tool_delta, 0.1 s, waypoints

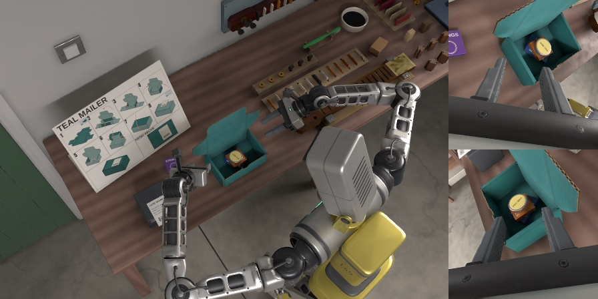R 158 1497 825, -81 51 -28, -22 17 96, 48. L -66 1462 660, 31 70 64, 95 -26 -17, 45. Base. Camera 1638, 1 90 44, 100 -1 0

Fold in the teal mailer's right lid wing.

R501526466520524481500 L517495503476514521501 B500500500
